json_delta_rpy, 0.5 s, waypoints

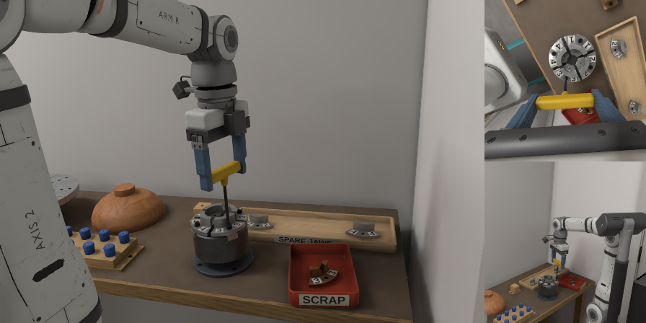R 392 -63 198, -1 0 -100, 95 -32 0, 81. Camera -198 -310 438, 89 32 -32, 31 -95 -8

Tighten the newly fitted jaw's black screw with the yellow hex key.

{"arm": {"position": {"x": -0.4, "y": 0.3, "z": -4.5}, "rotation": {"roll": 0.1, "pitch": 0.3, "yaw": -3.6}, "grip": 0.65}}
